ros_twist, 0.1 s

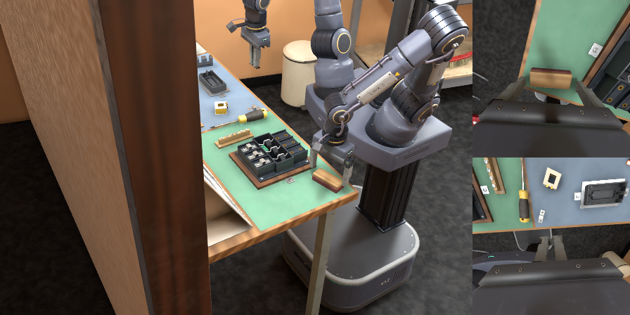R 336 -258 1027, 0 0 -100, 0 -100 0, 11. L 371 214 904, 0 0 -100, 27 -96 0, 104. Base. Camera 1171 1066 1915, -38 -66 -64, -87 50 0

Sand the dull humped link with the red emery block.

right_twist: {linear: {x: 0.000, y: 0.000, z: 0.000}, angular: {x: 0.00, y: 0.00, z: 0.00}}
right_gripper: {position: 0.000}
left_twist: {linear: {x: -0.002, y: -0.001, z: -0.056}, angular: {x: 0.00, y: 0.00, z: 0.00}}
left_gripper: {position: 0.104}
cmd_vel: {linear: {x: 0.000, y: 0.000}, angular: {z: 0.00}}
